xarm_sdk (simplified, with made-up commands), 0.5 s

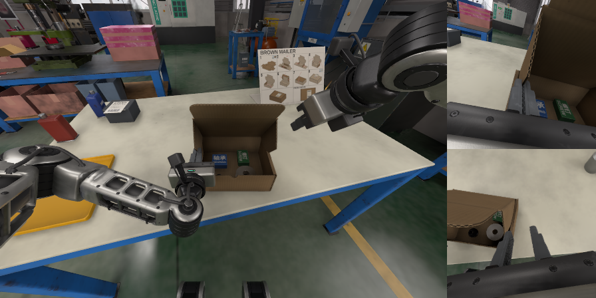R 428 -193 253, 60 7 -80, 32 -93 16, 30. L 456 81 126, 99 3 -13, 3 -100 2, 2. Base. Head 0 43. Camera 123 0 450, 73 0 -68, 0 -100 0
right.set_servo_cartesian([427.8, -192.5, 252.7, 168.5, -35.4, 25.9])
right.set_gripper_position(234)
left.set_servo_cartesian([455.8, 80.6, 126.4, 170.1, -82.7, 11.8])
left.set_gripper_position(15)
base.move(0.0, 0.0, 0.0)
head.move(-0.1, 42.9)

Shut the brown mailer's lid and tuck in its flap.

right.set_servo_cartesian([435.8, -186.5, 311.2, 161.7, -25.6, 47.8])
right.set_gripper_position(505)
left.set_servo_cartesian([456.1, 80.9, 125.9, 170.6, -82.6, 11.6])
left.set_gripper_position(1)
head.move(0.1, 42.8)
